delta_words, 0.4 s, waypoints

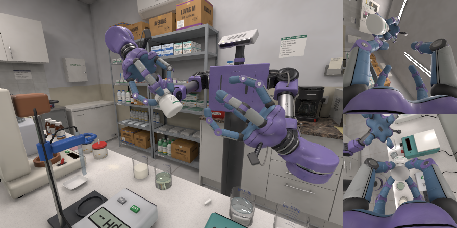R -31 54 496, 57 70 -43, -80 58 -10, 46, tips 0 -31 178, 33 0 178, 0 35 178, -33 0 179. L 141 63 438, -74 -58 34, -25 -23 -94, 88, tips 0 54 179, 54 0 179, 0 -54 179, -54 0 179. Camera 446, -1 24 97, 100 3 0

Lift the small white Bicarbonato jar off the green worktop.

R right 74 up 58 near 17 tipaway 4 ccw 3 tipright 13 close 15t500523488i467500481m500468482r534499481 L right 0 tipaway 0 close 1t500500500i500500500m500500500r500500500
